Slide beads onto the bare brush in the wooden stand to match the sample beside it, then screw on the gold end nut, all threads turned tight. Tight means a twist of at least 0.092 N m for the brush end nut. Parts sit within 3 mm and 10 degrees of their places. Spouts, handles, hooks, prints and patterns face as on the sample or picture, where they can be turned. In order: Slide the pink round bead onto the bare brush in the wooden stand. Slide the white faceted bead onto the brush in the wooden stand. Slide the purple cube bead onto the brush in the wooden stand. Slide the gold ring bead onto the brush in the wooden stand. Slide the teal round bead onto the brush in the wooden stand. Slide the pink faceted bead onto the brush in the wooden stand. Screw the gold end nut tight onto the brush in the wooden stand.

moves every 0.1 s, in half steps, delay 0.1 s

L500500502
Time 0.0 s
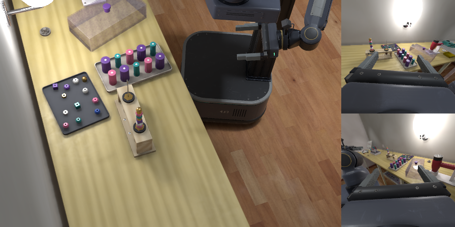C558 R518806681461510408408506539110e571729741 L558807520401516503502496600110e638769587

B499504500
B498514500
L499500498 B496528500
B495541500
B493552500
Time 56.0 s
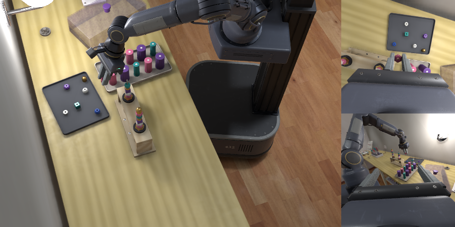C558 R521806628462510408408506539110e575729689 L447842504470594483448499586020e532751509

L570432484500468498500
L574450485500470500500
L571468487500474500500
L558484490500480500500
L541494492500488498500
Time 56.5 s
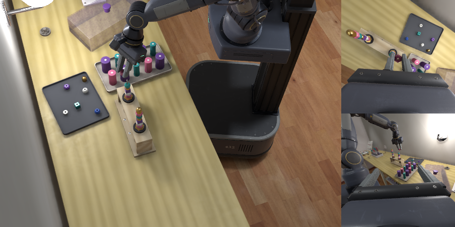C558 R521806629462510408408506539110e575729689 L465828501476594475427499569020e548738516

L524498496500494498500
L511498497
hold
L502498500
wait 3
L497498495
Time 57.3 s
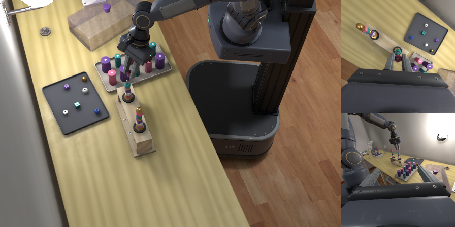C558 R521806629462510408408506539110e575729689 L470828500478594475425500566020e552736518

L492500490
L491502487
L492504490
L496506493
L499506498
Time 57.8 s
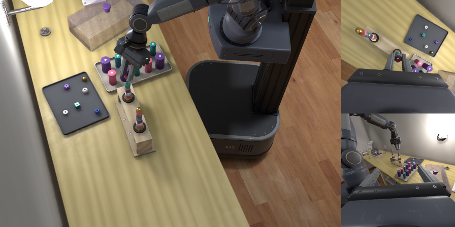C558 R521806628462510408408506539110e575729689 L467829497478594475425500566020e550737517

L500508500
L502512500
L502514500
L502514500
L502518500
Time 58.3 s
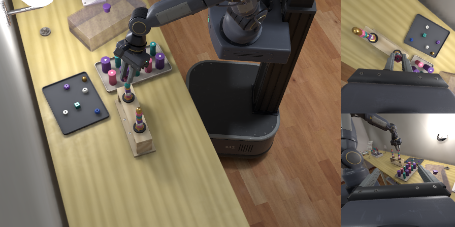C558 R521806629462510408408506539110e575729689 L467832497478594475425500566020e549738516

L502520500
L502516500
L501510502500500500510
L503502503500500500508
L504498501
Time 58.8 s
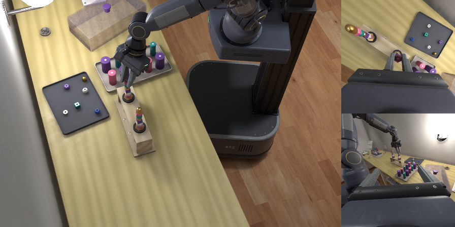C558 R521806628462510408408506539110e575729689 L467836497478594475425500566021e547740514

hold
hold
hold
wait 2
L502488500
L500476502
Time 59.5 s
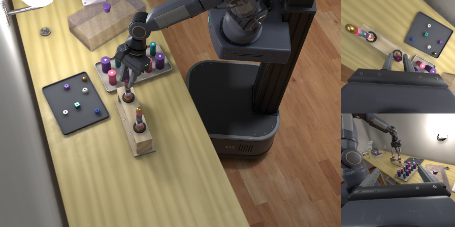C558 R521806629462510408408506539110e575729689 L467836497478594475425500566028e547740515

L494468507
L484470515500502498500
L467488527503506495500
L451514541506508491500
L440534551509510490500
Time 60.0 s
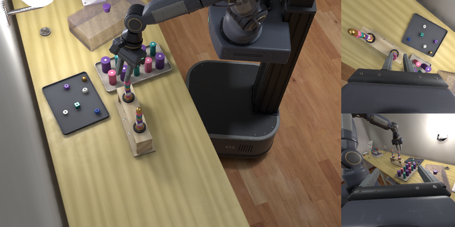C558 R521806629461510408408506539110e575729689 L463831500479595476426500567028e545740515

L432542558509512490500
L432548558509512490500
L435552554511512490500
L438558551511512490500
L440562551509514490500
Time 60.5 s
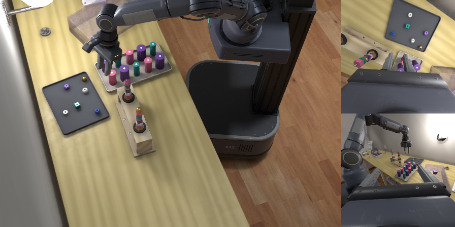C558 R521806629461510408408506539110e575729689 L445842515487598486433501575028e524754513

L442566550509514490500
L445570546509512490500
L451566539508510492500
L458556537508510492500
L471540526505508495500
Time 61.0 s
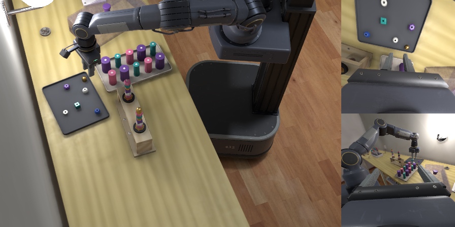C558 R521806629461510408408506539110e575729689 L429861527496600496442501582028e504775517

L481528518503504497500
L489514510502502499500
hold
hold
L502498500
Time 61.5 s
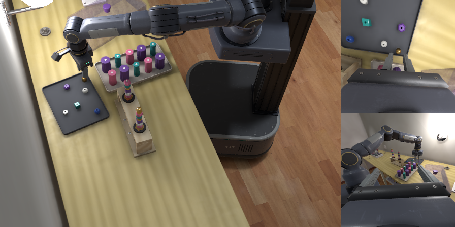C558 R521806629462510408408506539110e575729689 L424868531500600500446500584028e498784521

hold
hold
L502512500
L502526500
L502538500
L500542500500500500500
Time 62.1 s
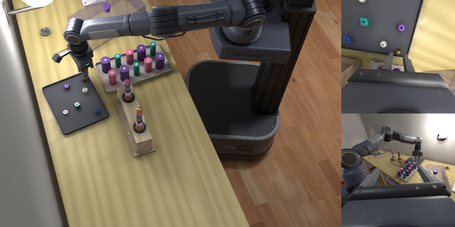C558 R521806629462510408408506539110e575729689 L424871532500600500446500584028e497786521

L502538500
L500526500
L502512500
L502502500
hold
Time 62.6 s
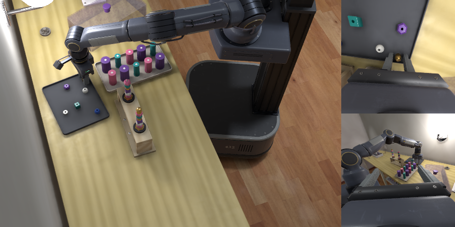C558 R521806629462510408408506539110e575729689 L424879532500600500446500584028e496791522

L502498500500500500485
hold
hold
hold
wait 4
L502486500
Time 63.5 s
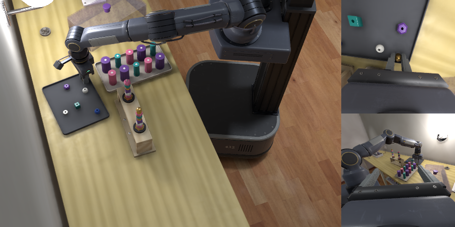C558 R521806629462510408408506539110e575729689 L424879532500600500446500584017e496791522

L502470500
L512450495500494500500
L524434485500486500500
L540424473500476500500
L552424463500468500500
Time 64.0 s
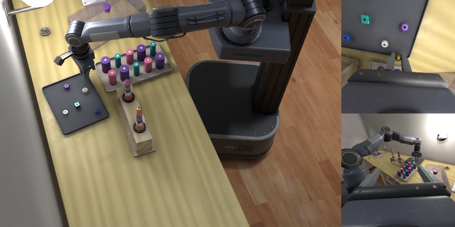C558 R521806629462510408408506539110e575729689 L425872531500600500443500582017e499784520

L558424459500464500500
L559426461500464498500
L559424461500464498500
L557428462500466500500
L559428459500464500500
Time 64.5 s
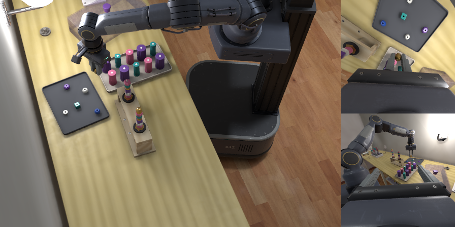C558 R521806628462510408408506539110e575729689 L441850520500600500419500559017e514765512

L561432459502464499500
L562438458500466498500
L564446456500466500500
L562458458500468500500
L561470459500470500500
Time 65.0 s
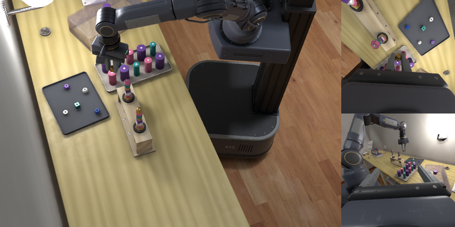C558 R521806628462510408408506539110e575729689 L457833509500600500405500530017e532750510

L549482469500478498500
L537490476500484498500
L520496486500492500500
L510498494500496500500
hold
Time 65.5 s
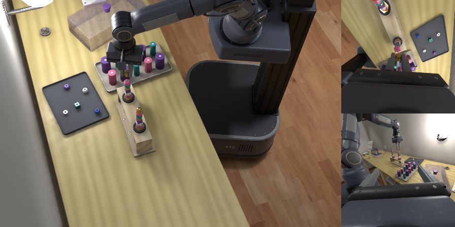C558 R521806628462510408408506539110e575729689 L468829501500600500401500511017e541744511

hold
hold
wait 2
L503498497
L502500490
L503502488
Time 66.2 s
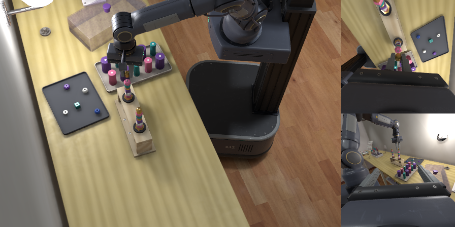C558 R521806629462510408408506539110e575729689 L468829500500600500401500511017e541744511

L502504492
L501504496
L500506498
L502508499
L502510500
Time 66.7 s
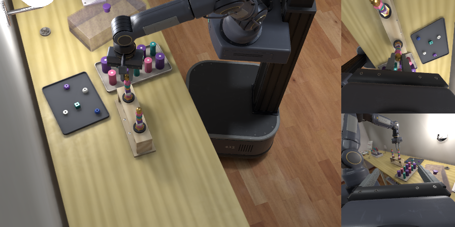C558 R521806628462510408408506539110e575729689 L468831498500600500401500510017e541745510

L502508500
L502506500
L504506501
L503506503
hold
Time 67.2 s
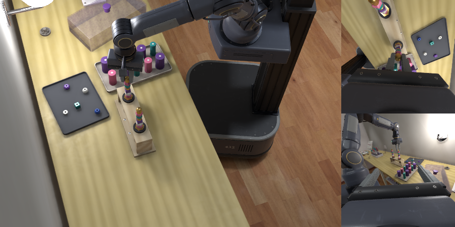C558 R521806628462510408408506539110e575729689 L468833498500600500401500511017e540746509

hold
L502502500
hold
L502502500500508500500
L502502500500544500500
L502502500500586500500
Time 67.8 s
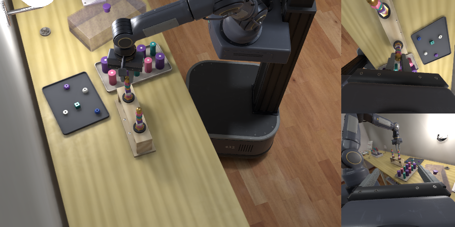C558 R521806629462510408408506539110e575729689 L468833498500600500401500516017e540746509

L502502500500606500500
L502502500500608500500
L502502500500612500500
L504502501500610500500
L504502501500612500500
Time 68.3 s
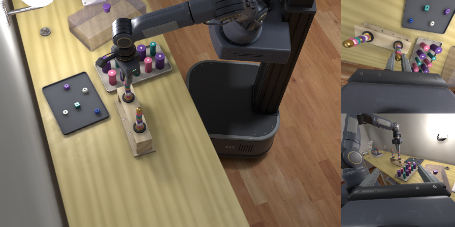C558 R521806629462510408408506539110e575729689 L468833498500600500457500590017e541748506

L504502501500610500500
L502502500500612500500
L502502500500608500500
L502502500500608500500e506520477
L502502500500612500500
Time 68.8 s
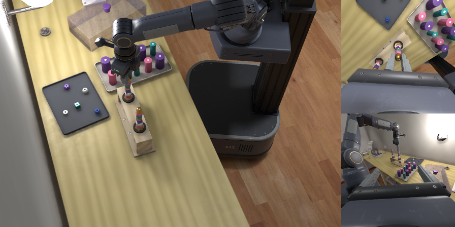C558 R521806629462510408408506539110e575729689 L468833498500600500554500584017e543751502

L502502499500610500500
L502502499500610500500
L502502500500612500500
L502502500500610500500
L502502500500608500500
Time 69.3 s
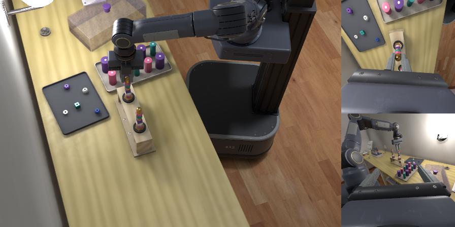C558 R521806629462510408408506539110e575729689 L468833498500600500600500499017e544756497

L502502499500610500500
L502502499500610500500
L502502500500610500500
L502502500500612502500
L502502500500602502510
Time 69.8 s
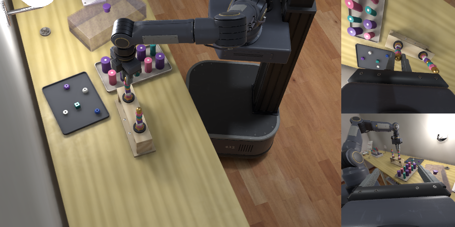C558 R521806628462510408408506539110e575729689 L468833498500600500552500414017e545762492

L502500500500564500508
hold
hold
L502500500500494500500
L502498500500454500500
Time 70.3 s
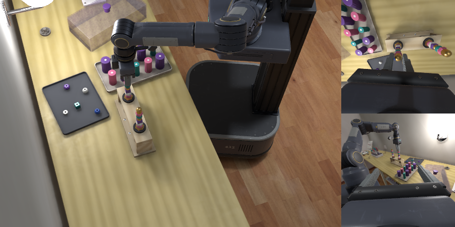C558 R521806628462510408408506539110e575729689 L468833498500600500516500401025e545764490

L502498500500412502500
L502496500500394500500
L501496502500392500500
L501496502500388500500
L503498503500388500500
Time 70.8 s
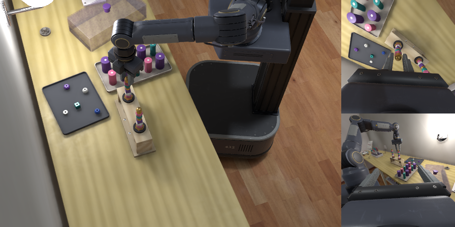C558 R521806628462510408408506539110e575729689 L468833498500600500584500446025e545760493

L504498501500390500500
L502498500500390500500
L502498500500390500500
L502498500500388500500
L502498500500388500500
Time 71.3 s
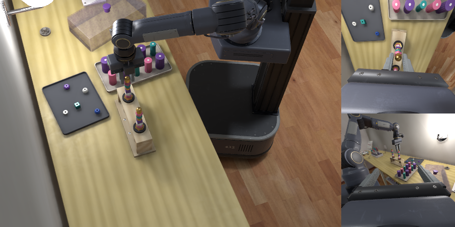C558 R521806628462510408408506539110e575729689 L468833498500600500589499545025e544755498

L502498500500390500500
L501498502500388500500
L504496501498388500500
L504496501498390500500
L501498502500388502500
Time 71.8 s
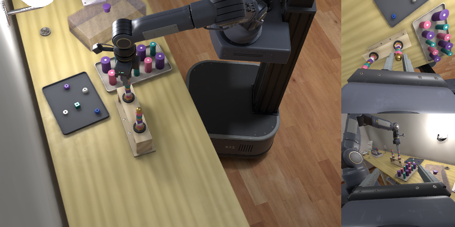C558 R521806628462510408408506539110e575729689 L468833498501600500507500600025e542750503

L502498500500390502500
L504498501500390500500
L502498500500390500500e496494509
L502498500500390500500
L502498500500392500500
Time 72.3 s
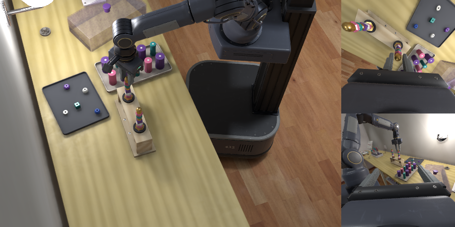C558 R521806629462510408408506539110e575729689 L468833498500600500418500557025e541747507

L501496502500388500500
L502496500500386500500
L502498500500390500500
L502498500500390500500
L504498501500388500500
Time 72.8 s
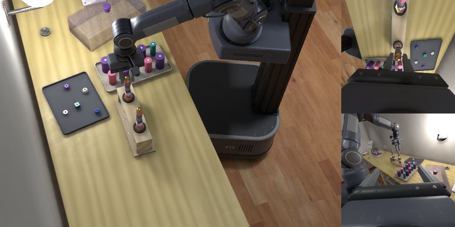C558 R521806628462510408408506539110e575729689 L468833498500600500409500459025e540745511

L504498501500390500500
L502498500500390500500
L500498500500390500500
L502498500500396500500
L504498501500438500500
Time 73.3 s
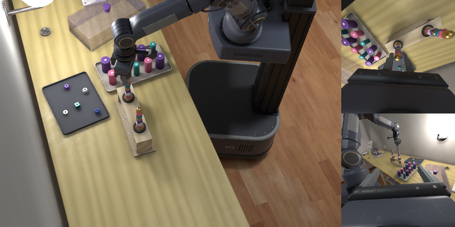C558 R521806628461510408408506539110e575729689 L468833498500600500488500401025e538743515

L503498503500476500500
hold
L502498500500500500488
hold
hold
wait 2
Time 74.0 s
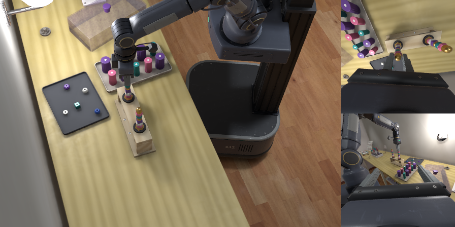C558 R521806628462510408408506539110e575729689 L468833498500600500507500400025e537742516

hold
hold
hold
L502500500500546500500
L502500500500592500500
L502500500500608500500
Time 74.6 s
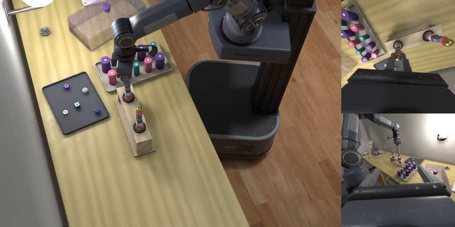C558 R521806629462510408408506539110e575729689 L468833498500600500484500401017e537742516

L502500500500612500500
L502498500500612500500
L502498500500610500500
L502498500500610500500
L502498500500614502500
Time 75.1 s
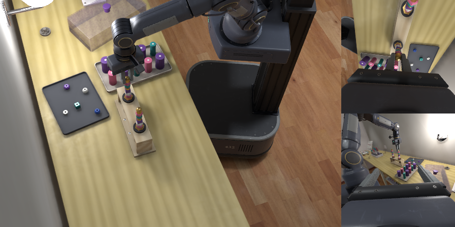C558 R521806628462510408408506539110e575729689 L468833498500600500408500462017e539744512

L502498500500612502500
L502498500500612500500e507512479
L502498500500610500500
L502498500500610500500
L502498500500612502500
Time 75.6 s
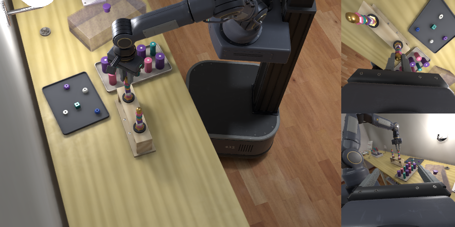C558 R521806628462510408408506539110e575729689 L468833498500600500420500560017e541747508

L502498500500610502500
L502498500500610500500
L502498500500612500500
L502498500500612500500
L502498500500614502500
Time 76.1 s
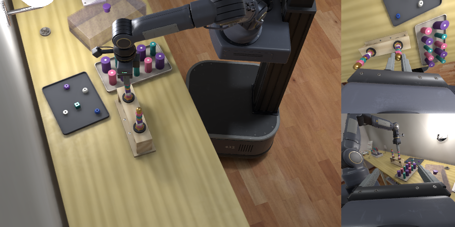C558 R521806628462510408408506539110e575729689 L468833498500600501510499599017e542750503

L502498500500614502500
L502498500500612502500
L502498500498608500500
L502498500498612500500
L502498500500614500500
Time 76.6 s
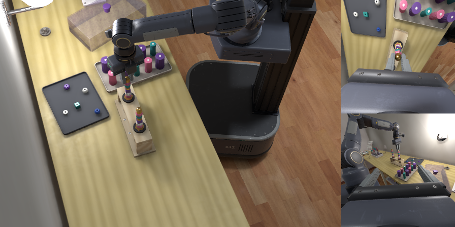C558 R521806628462510408408506539110e575729689 L468833498501600500591499542017e543754499

L502498500500612502500
L502498500500612502500e505524479
L502498500500610500500
L502498500500610500500
L502498500500612500500
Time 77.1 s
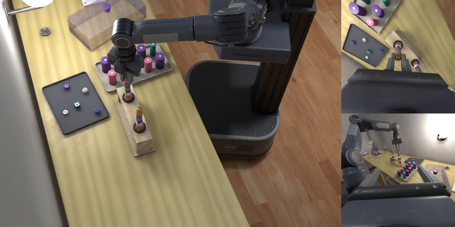C558 R521806628462510408408506539110e575729689 L468833498500600500582500443017e545759494

L501498502500610500500
L504498501500602500510
L504498501500564500508
hold
L502498500500504500500
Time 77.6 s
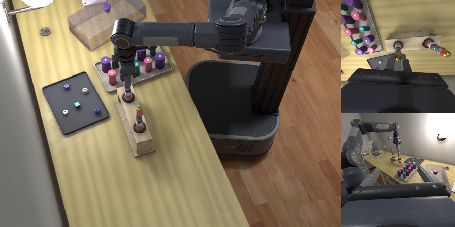C558 R521806628462510408408506539110e575729689 L468833498500600500516500401017e545764490

hold
hold
L501498502500492500500
L501498502500454500500
L501498502498412500500
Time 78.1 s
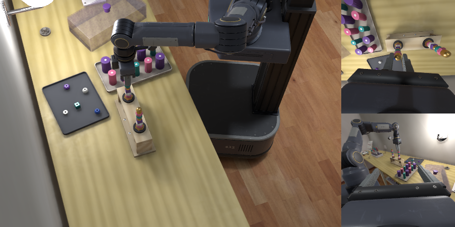C558 R521806628462510408408506539110e575729689 L468833498500600501521500402025e545765490

L504498501498392500500
L503498503500392500500
L502498500500388502500
L502498500500390502500
L502498500500388500500
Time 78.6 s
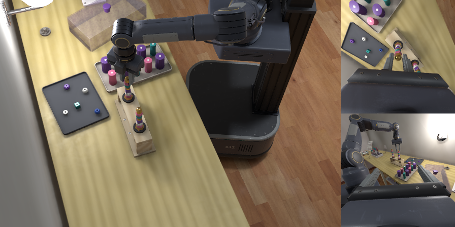C558 R521806628462510408408506539110e575729689 L468833498500600500593500464025e545759494

L501498502500388500500
L502496500500388500500
L504496501500390500500
L502498500500388502500
L501498502500390502500
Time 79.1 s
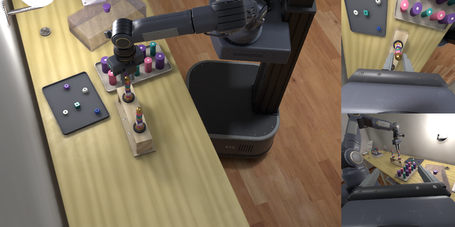C558 R521806628462510408408506539110e575729689 L468833498500600500578500562025e543754499

L503498503500390500500
L504498501500386500500
L502498500500388500500
L502498500500390500500
L502498500500390500500
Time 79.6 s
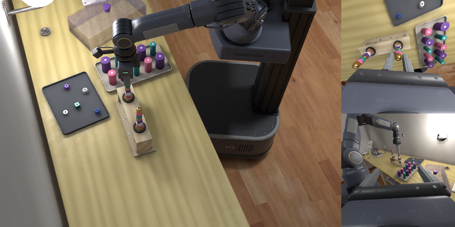C558 R521806628462510408408506539110e575729689 L468833498500600500487500599025e542750504

L502498500500390500500
L502498500500388500500
L502498500500390500500
L503498503500390500500
L503496503498392500500
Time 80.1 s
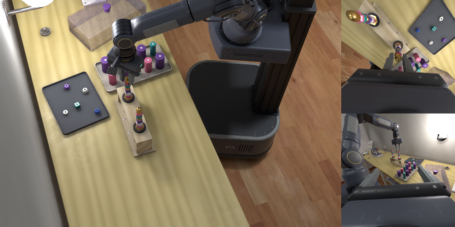C558 R521806628462510408408506539110e575729689 L468833498500600501408500539025e540747508

L502496500498390500500
L502498500500390500500e496496507
L502500500500390500500
L502500500500388500500
L502498500500388500500
